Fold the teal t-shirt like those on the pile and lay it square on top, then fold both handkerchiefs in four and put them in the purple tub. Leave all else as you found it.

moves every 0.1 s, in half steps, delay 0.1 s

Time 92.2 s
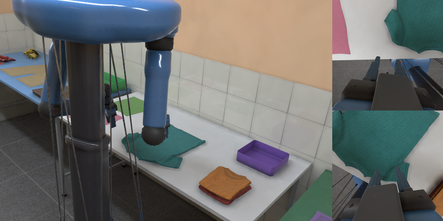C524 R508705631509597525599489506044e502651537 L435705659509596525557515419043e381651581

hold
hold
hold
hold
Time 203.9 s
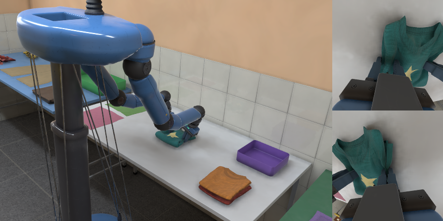C524 R542735677474593526567536435008e510667599 L517735700515598486570479431036e444666664

L506508495495500494494
L507508493495500494500
L506508495493500493493
L506508495492500491500
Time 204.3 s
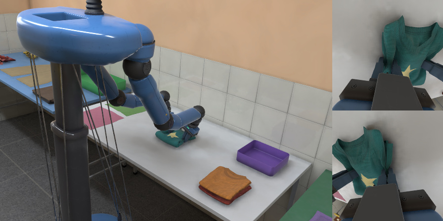C524 R542735677474593525567536435008e510667599 L518735700519597482569474432024e443667664

L504508496491500490493
L504508496489500488500
L503508497491500490493
L504510496493500493500
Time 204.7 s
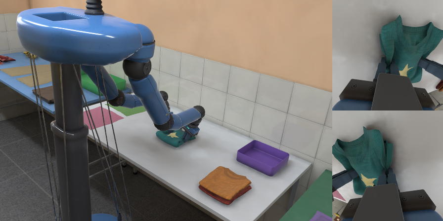C524 R542735677474593526567536435008e510667599 L519735699526593476566464434014e442667665

L501512499496500496495
L499512499499500499495
hold
hold
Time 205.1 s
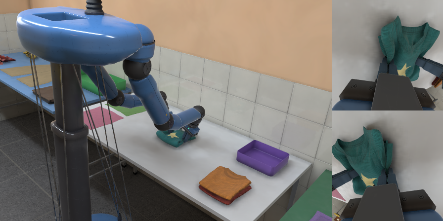C524 R542735677474593526567536435008e510667599 L520735698530591472564459435007e441667666

hold
hold
hold
L499512499
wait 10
R500502497499500501500 L499506499
R500496497498500504500 L499500499499500501500
R503488497500500506500 L499492499497500500500
R503480497503500506500 L496482498
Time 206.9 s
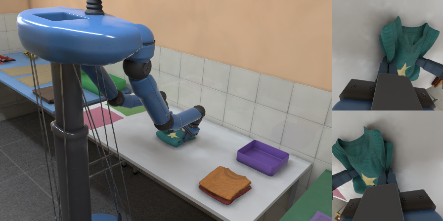C524 R542734676473593525566537435007e510667599 L520735698530591472565459436007e441667666

R500474497504500507500 L496474498497500497500
R497472494504500507500 L496472498
R497472494504500504500 L494472497497498497500
R496476496503500503500 L494474497497498497500
